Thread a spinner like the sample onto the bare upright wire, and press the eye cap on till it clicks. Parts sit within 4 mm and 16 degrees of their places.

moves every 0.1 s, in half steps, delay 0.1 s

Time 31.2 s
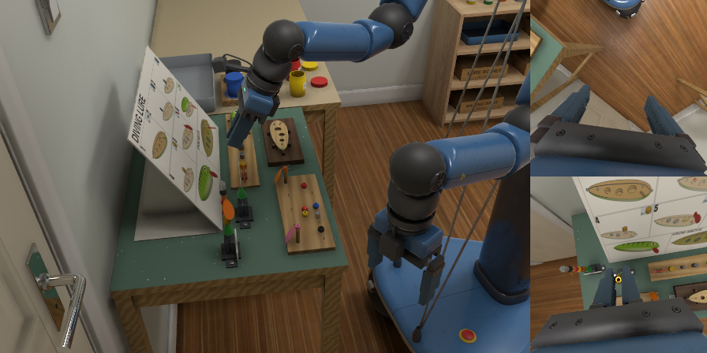C538 R472650472453588495489500599015e557616527 L543671395500600500565500424094e605630443

R500506500
R500510500
R502512501
R502514501
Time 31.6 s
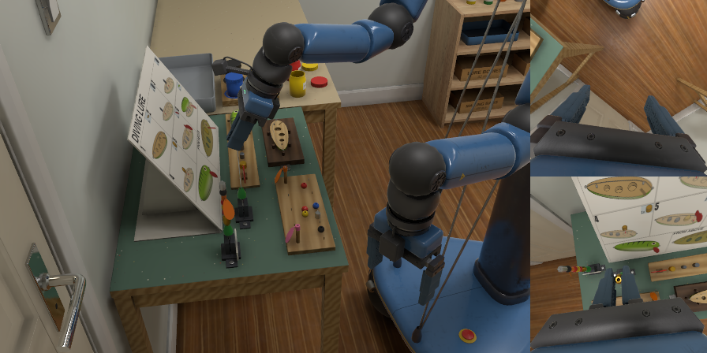C538 R472652472454588495489500599015e558616527 L543671395500600500565500424094e605630443

R500520500
R500526500
R500540500
R500552500
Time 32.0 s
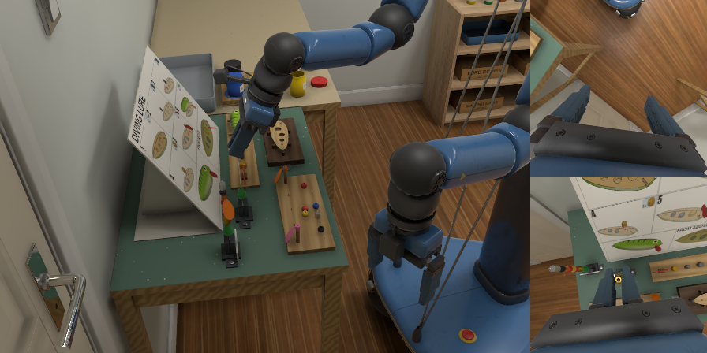C538 R472657472453588495490500599015e558616528 L543671395500600500565500424094e605630443

R500560500
R502564501
R502558501
R500548500
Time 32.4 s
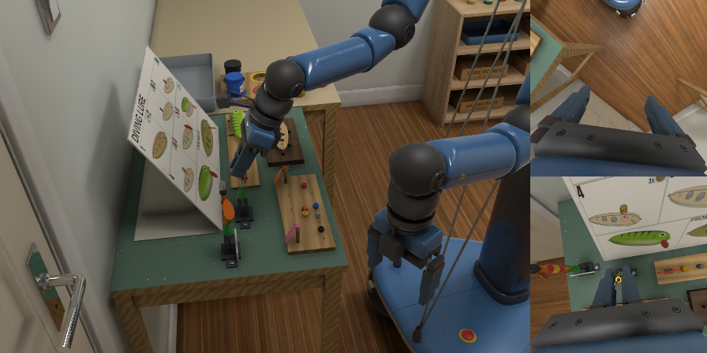C538 R472671472454588495490500599015e559617528 L543671395500600500565500424094e605630443

R500532500
R500518500500500500510
R500506500
hold
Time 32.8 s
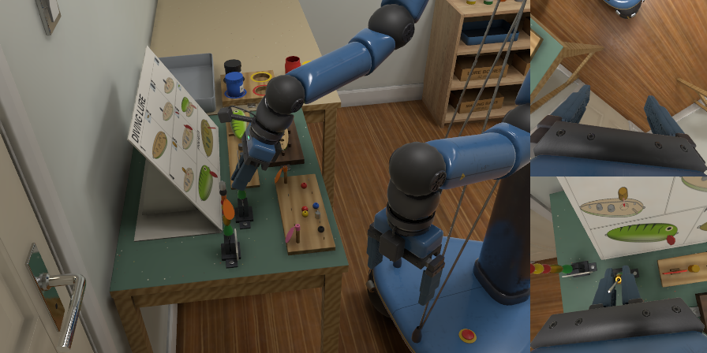C538 R472678472454588495489500599018e559617528 L543671395500600500565500424094e605630443

hold
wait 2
R521498502
R546496507
R570500521
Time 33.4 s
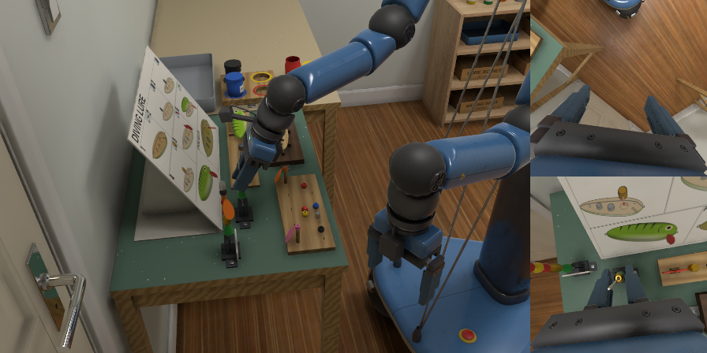C538 R474678472454588495490500599025e560618529 L543671395500600500565500424094e605630443

R587506537
R591514550
R586520561500500500497
R579532562
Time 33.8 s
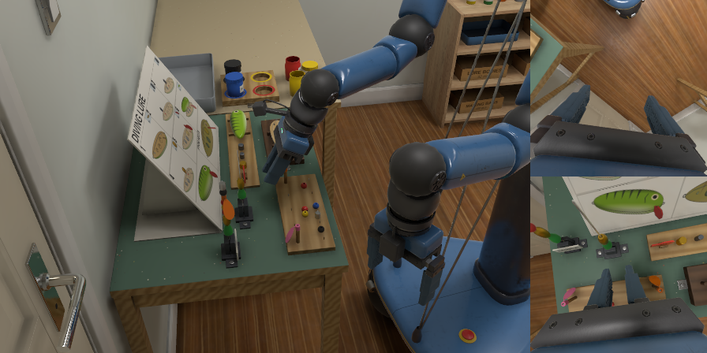C538 R491679479453588495489500599025e575628539 L543671395500600500565500424094e605630443

R569542555
R543546535
R520544514
R505530503
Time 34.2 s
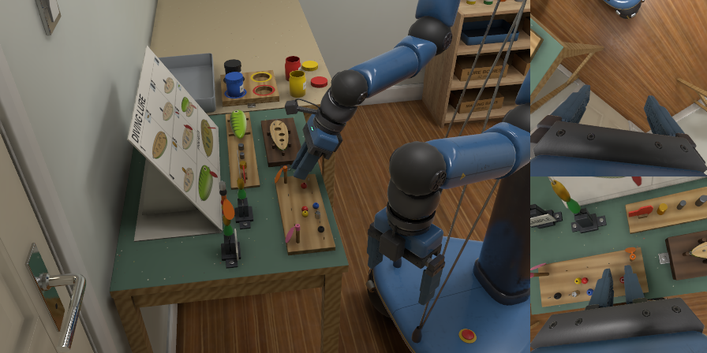C538 R506687491453588495489500599022e588634552 L544671396500600500565500424094e605630443

R500514500
hold
hold
hold
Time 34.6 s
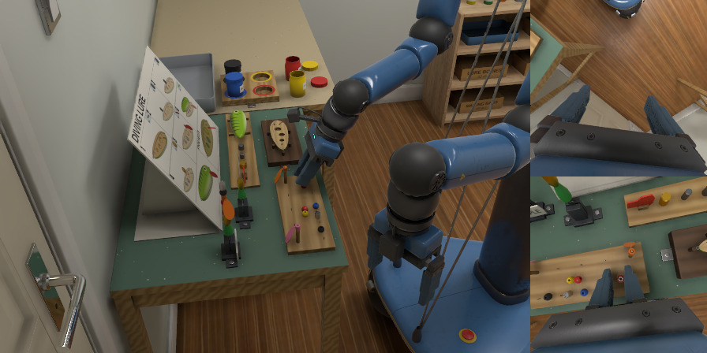C538 R506691491453588495490500599022e588634552 L543671395500600500565500424094e605630443

hold
R500508500
R500518500
R501520503
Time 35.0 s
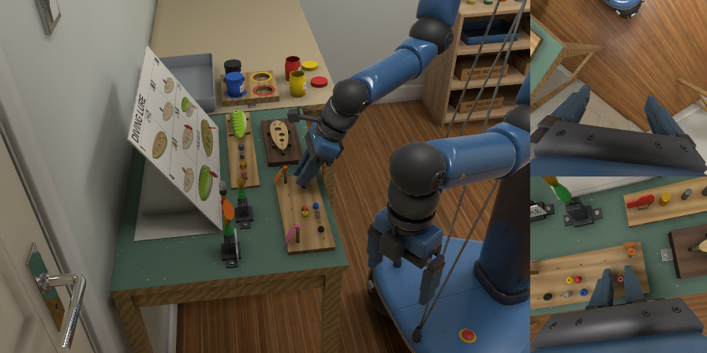C538 R506692491454588495489500599022e588634552 L543671395500600500565500424094e605630443

R499518502
hold
R500502500
hold
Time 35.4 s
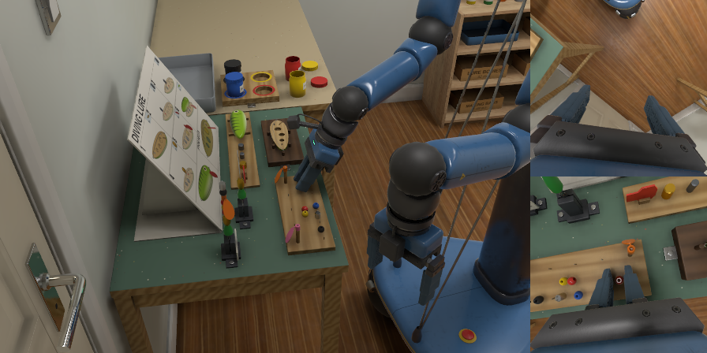C538 R506696491454588495490500599022e588634552 L543671395500600500565500424094e605630443

R503500499500500500488
hold
hold
hold
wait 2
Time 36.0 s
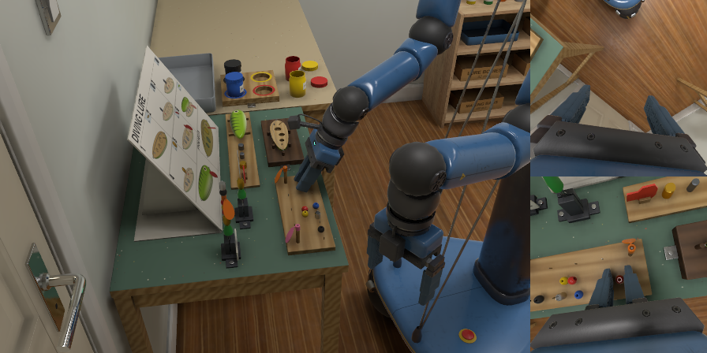C538 R506696491453588495490500599022e588634552 L543671395500600500565500424094e605630443

hold
hold
hold
hold
R499482502
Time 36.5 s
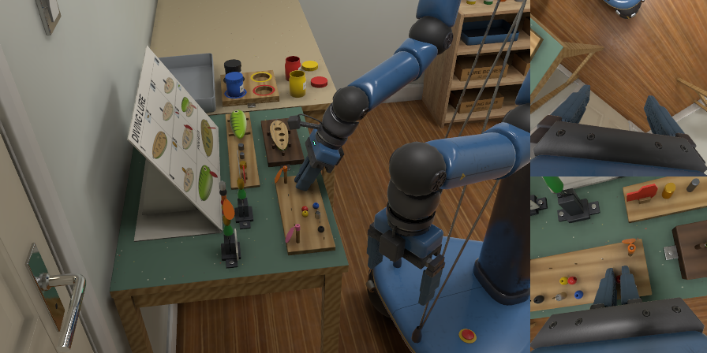C538 R506696491454588495490500599013e588634552 L543671395500600500565500424094e605630443

R498462499
R493436496
R486416493
R469412482
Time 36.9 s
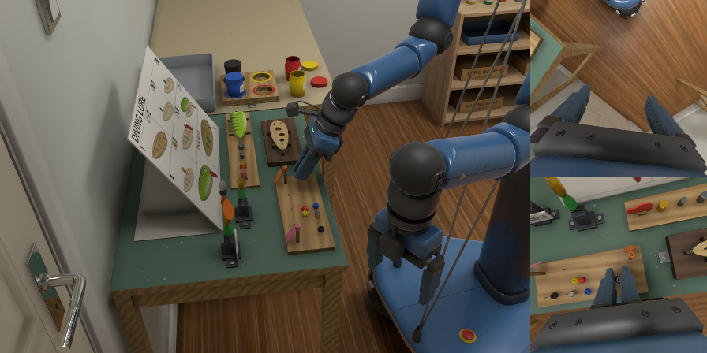C538 R505685491453588495489501599013e588634552 L543671395500600500565500424094e605630443

R450416470
R439422465
R436426463
R435426465
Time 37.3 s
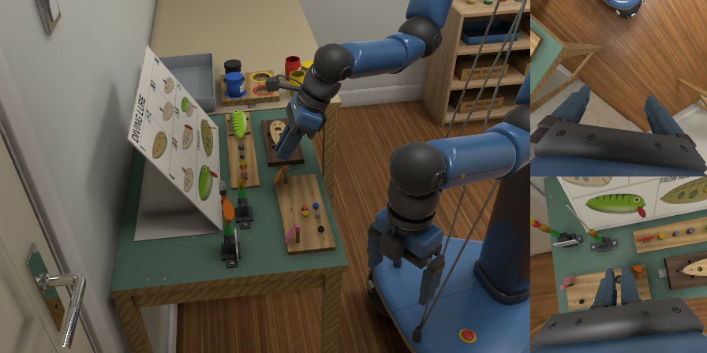C538 R494667484454588495489500599013e579630544 L543671395500600500565500424094e605630443

R435428465
R432440462
R432456462
R445478468
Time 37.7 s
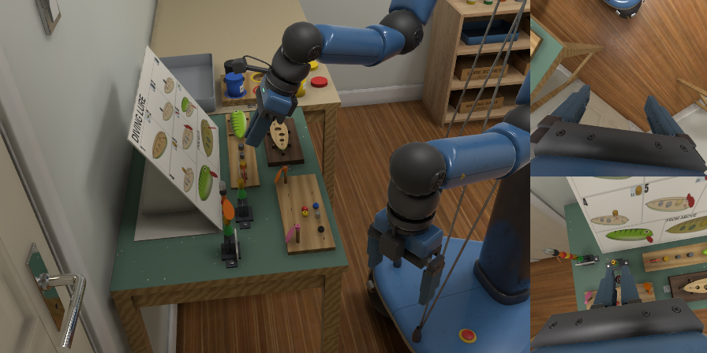C538 R479653476454589495490500599013e565622532 L543671395500600500565500424094e605630443

R462498479
R482504491
R496500498
R502498501
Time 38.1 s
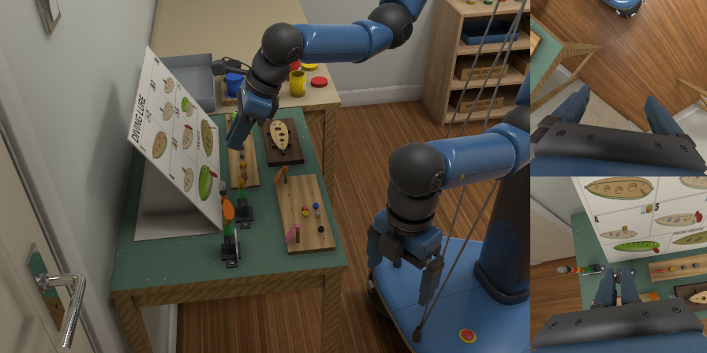C538 R472652472454588495490500599013e557616527 L543671395500600500565500424094e605630443

hold
hold
R500504500
R500510500
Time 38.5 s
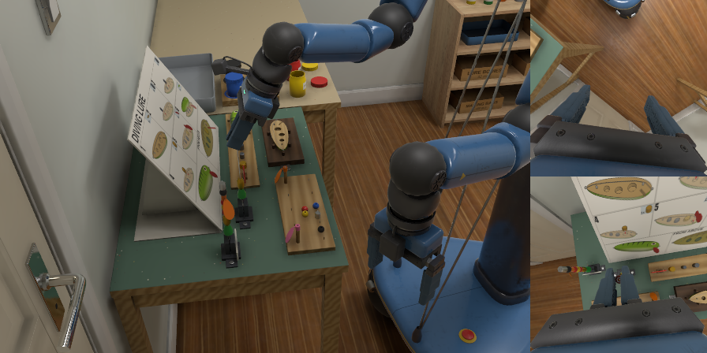C538 R472652472453588495490500599013e557616527 L543671395500600500565500424094e605630443

R500512500
R502512501
R502516501
R500522500
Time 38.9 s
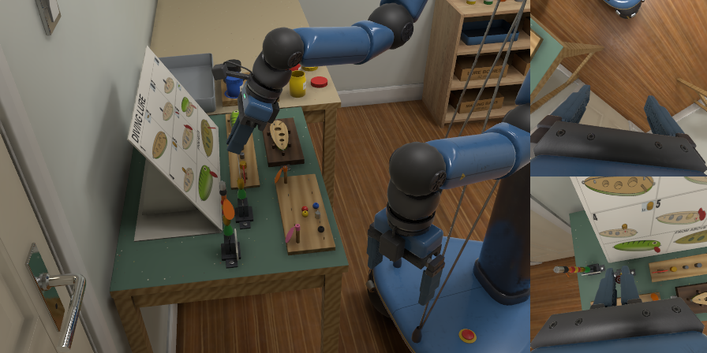C538 R472654472454588495490500599013e558616527 L543671395500600500565500424094e605630443

R500528500
R500538500
R500544500
R500544500
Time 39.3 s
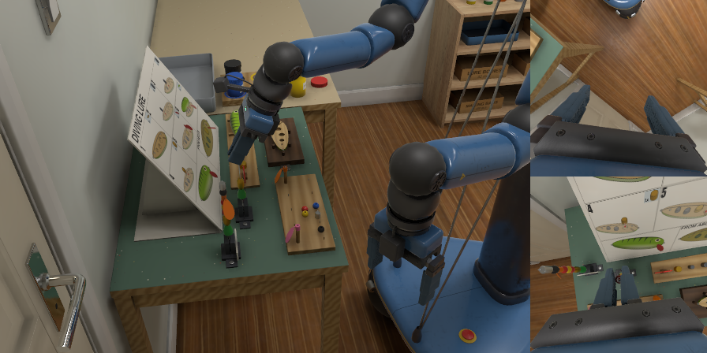C538 R472662472454588495490500599013e558616528 L543671395500600500565500424094e605630443

R500540500
R502534501
R502524501
R500512500501500503510
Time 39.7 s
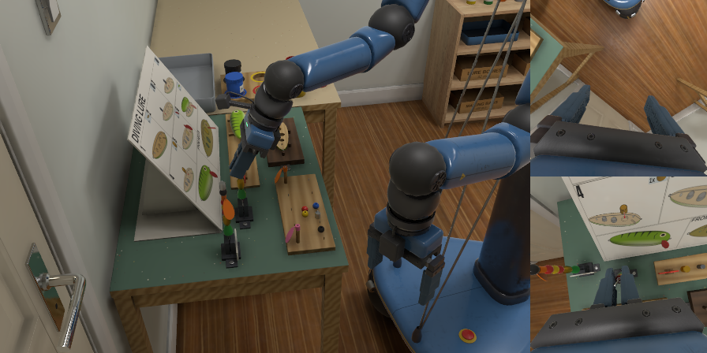C538 R472671472454588495490500599013e559617528 L543671395500600500565500424094e605630443

R500504500
R500500500500500500500
hold
hold
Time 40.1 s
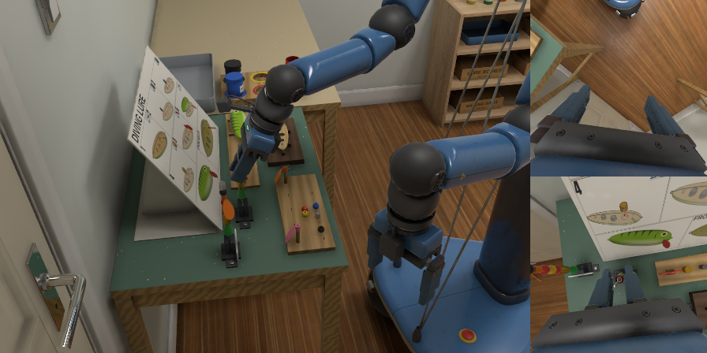C538 R472672472453588495490500599023e559617528 L543671395500600500565500424094e605630443

hold
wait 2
R521498502
R545496504501502498500
R562504506501518494500
